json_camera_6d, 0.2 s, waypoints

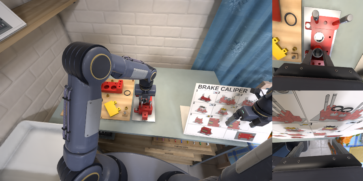R 493 159 568, 1 64 77, 100 6 -6, 100. L 48 59 730, -1 64 77, 100 5 -3, 36. Base. Head 12 50. Camera 1502, 0 -64 -77
{"right": {"position": [0.493, 0.159, 0.568], "rotation": [0.083, -0.770, 0.633, 0.997, 0.061, -0.057], "gripper": 0.100}, "left": {"position": [0.048, 0.059, 0.730], "rotation": [0.060, -0.767, 0.639, 0.998, 0.054, -0.029], "gripper": 0.036}, "base": [0.000, 0.000, 0.000], "head": [0.203, 0.878]}

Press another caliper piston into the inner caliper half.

{"right": {"position": [0.493, 0.159, 0.568], "rotation": [0.071, -0.766, 0.639, 0.997, 0.055, -0.045], "gripper": 0.100}, "left": {"position": [0.048, 0.062, 0.733], "rotation": [0.071, -0.766, 0.638, 0.997, 0.062, -0.037], "gripper": 0.000}, "base": [0.001, 0.000, 0.001], "head": [0.203, 0.878]}
